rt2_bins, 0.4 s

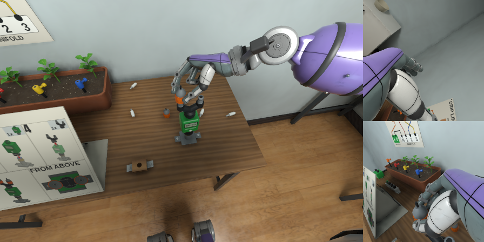R 418 -76 259, -34 68 -65, 88 47 3, 20, tips 16 27 124, 25 62 126, 5 63 125, -10 42 56. L 351 397 668, 95 30 -11, 32 -93 20, 96, tips 15 12 123, 21 -106 124, 4 -106 125, -13 -107 122. Base. Head -13 58. Camera 152 -16 562, 52 -12 -85, -22 -97 0

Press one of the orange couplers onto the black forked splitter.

0 128 128 120 128 128 128 239 128 128 128 128 128 128 128 128 128 128 128 128 128 128 128 128 128 128 0 128 128 128 128 128 128 128 128 128 128 128 128 128 128 128 128 128
